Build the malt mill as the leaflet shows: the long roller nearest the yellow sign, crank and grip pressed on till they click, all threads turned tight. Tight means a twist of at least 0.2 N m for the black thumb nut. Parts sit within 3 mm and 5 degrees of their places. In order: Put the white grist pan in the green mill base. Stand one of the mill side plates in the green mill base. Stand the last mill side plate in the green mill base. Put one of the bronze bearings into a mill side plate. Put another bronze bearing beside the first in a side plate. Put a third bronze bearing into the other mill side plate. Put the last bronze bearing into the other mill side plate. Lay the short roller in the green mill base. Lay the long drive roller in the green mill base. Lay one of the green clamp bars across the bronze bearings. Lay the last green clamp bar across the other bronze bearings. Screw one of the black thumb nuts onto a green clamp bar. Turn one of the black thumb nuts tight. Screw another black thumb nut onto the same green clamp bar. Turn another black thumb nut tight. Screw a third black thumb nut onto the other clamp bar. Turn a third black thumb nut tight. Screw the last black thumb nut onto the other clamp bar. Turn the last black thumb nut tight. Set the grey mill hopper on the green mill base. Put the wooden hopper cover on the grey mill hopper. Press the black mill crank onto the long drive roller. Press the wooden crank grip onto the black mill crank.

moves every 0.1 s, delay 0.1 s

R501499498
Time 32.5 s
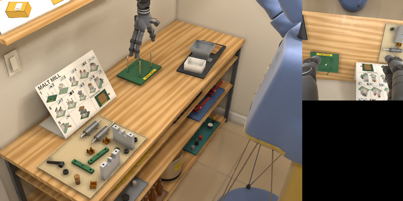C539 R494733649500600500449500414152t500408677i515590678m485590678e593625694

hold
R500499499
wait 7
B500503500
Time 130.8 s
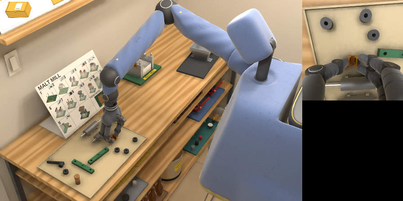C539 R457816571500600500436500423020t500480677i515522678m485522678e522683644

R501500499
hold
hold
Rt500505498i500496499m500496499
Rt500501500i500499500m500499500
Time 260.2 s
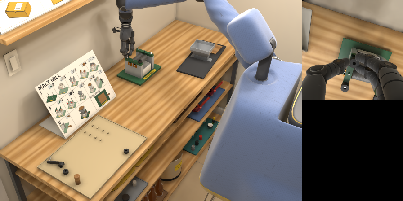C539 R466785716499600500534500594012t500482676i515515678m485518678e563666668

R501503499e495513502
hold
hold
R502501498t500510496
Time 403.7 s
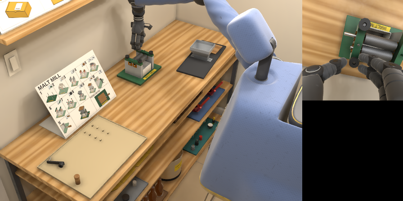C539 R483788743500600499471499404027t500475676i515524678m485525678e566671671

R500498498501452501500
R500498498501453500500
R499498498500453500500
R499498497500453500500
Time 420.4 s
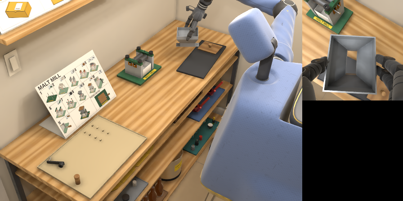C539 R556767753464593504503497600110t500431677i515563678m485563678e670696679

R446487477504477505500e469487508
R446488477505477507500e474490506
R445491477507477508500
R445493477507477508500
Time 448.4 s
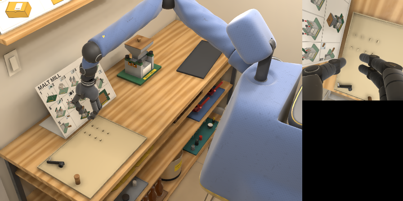C539 R424787576487599501595513470030t500473676i515526678m485526678e522659634

R474520445502481496500e459513449
R474521444501480496500e460515445
R473521444501480497500
R473520444501480497500
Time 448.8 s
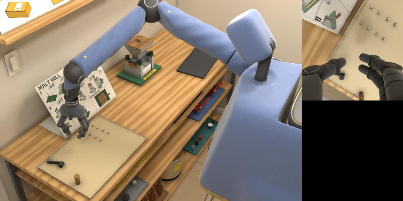C539 R412797552494600500600506500030t500473676i515526678m485526678e504664611

R476519449501482497500
R479517456500485497500
R485512468500488498500
R490507479500492500500
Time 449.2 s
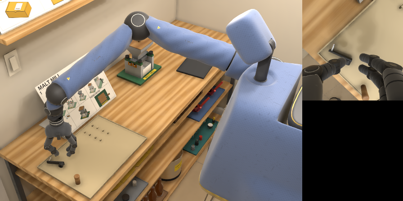C539 R402805531500600500597500525030t500473676i515526678m485526678e491672586

R495503489500496501500e494512489
R499501496
hold
R501498500
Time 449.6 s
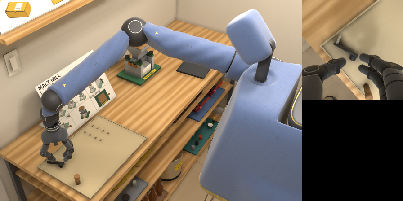C539 R400807527500600500595500531030t500473676i515526678m485526678e488676579

hold
hold
hold
R502499501
hold
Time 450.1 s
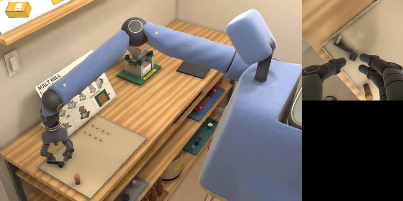C539 R400807527500600500595500531030t500473676i515526678m485526678e488676579

R501499500
hold
hold
R500503500
R500508501500499500500
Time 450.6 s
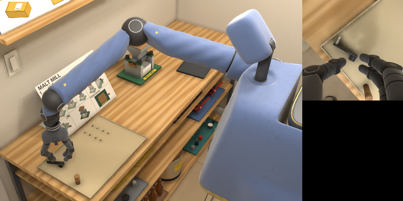C539 R401807527500600500595500531030t500473676i515526678m485526678e488676580

R500515500
R500520500500499500500e495523499
R501517500e496525503
R501511500e497520503
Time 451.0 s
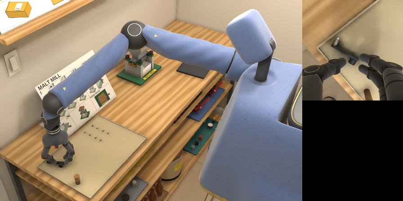C539 R400813528500600500595500532030t500473676i515526678m485526678e487681580

Re498511500
R501500500
hold
hold
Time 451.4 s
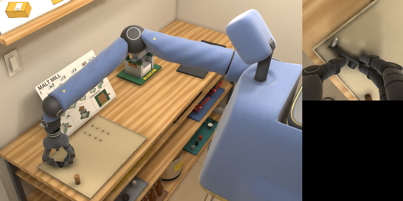C539 R400817528500600500595500532030t500473676i515526678m485526678e487685581

Rt500504500i500496500m500496500
Rt500505500i500495500m500495500
R501499499t500505500i500495500
Rt500505500i500495500m500495500
Rt500505500i500495500m500495500
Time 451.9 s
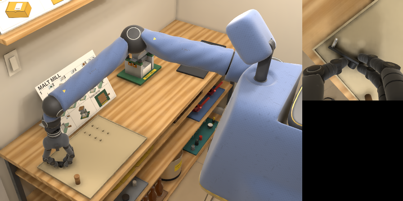C539 R400817528500600500595500532022t500477676i515521678m485522678e487685581

Rt500505500i500495500m500495500
Rt500499500i500495500m500495500
Rt500504499i500497499m500497499
Rt500514494i500491496m500490496
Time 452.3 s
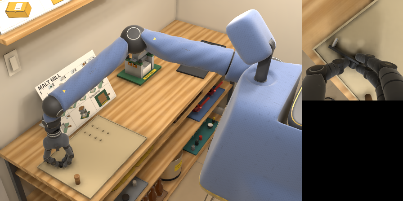C539 R400817528500600500595500532013t500481677i515515678m485518679e487685581

Rt500524489i500485493m500483492
R501498500t500524488i500485493m500480491
R501493500t500522490i500488495m500478491
R502486501t500516493i500492497m500482493
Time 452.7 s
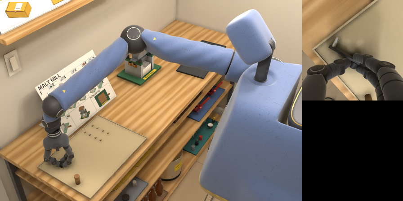C539 R400817528500600500595500532006t500485675i515510675m485518678e487685581

R507479508t500513495i500495499m500484494
R514475518500501500500
R524478533500502500500t500514494i500494498
R533484546500503500500
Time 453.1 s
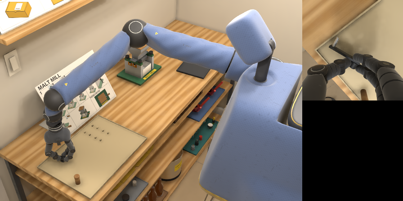C539 R403809532499600500595501532006t500485676i515510676m485518678e490679587

R537487552500503499500t500513495i500495498m500485494
R538487553499503499500t500514494m500484494
R537487552499503499500t500515493i500493497m500482493
R538488552500503499500t500516493e534486548
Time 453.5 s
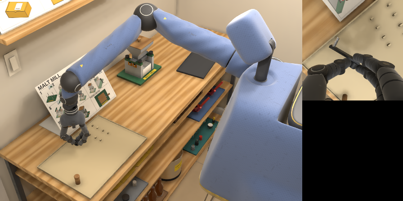C539 R418803553499600500596501527006t500485676i515510676m485518678e501672611

R538488552i500492497m500481493e535486544
R537487552500502499500i500493497e537488543
R538488552500503499500e539491542
R537488552500503499500e541491539
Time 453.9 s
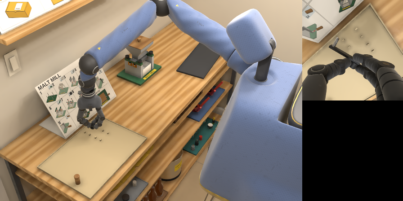C539 R434798577499600499597501524006t500485676i515509676m485518678e518665632

R537488552500503499500t500513494i500495498m500484493e542492537
R537488552500503499500t500514494m500483493e544494536
R537488551500503499500i500494498e544495533
R537489551501503499500t500512495i500496499m500484494e545494530
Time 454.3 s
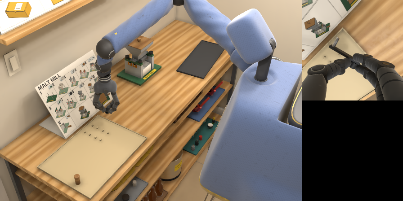C539 R450793600499600499598501519006t500485676i515509676m485518678e537661650

R537487552501503499500t500513494i500495498m500483493e547494528
R537488552500503499500t500514494i500494498e548496526
R537488552500503499500t500512495i500496498m500484493e548497524
R537488551501503499500t500514494i500495498m500483493e548498522
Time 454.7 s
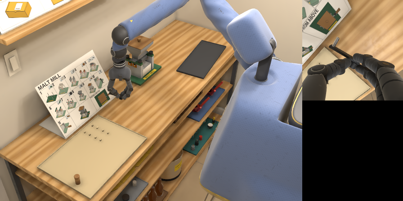C539 R466789624499600499599501515006t500485676i515510676m485517678e559658663

R537489551501503500500t500512495i500496498m500484493e548499519
R537490551500503500500t500513494i500495498m500483493e547501517
R537488552500503499500t500511496i500497499m500485494e546502515
R537489552501503499500t500510496i500498499m500486494e544503513
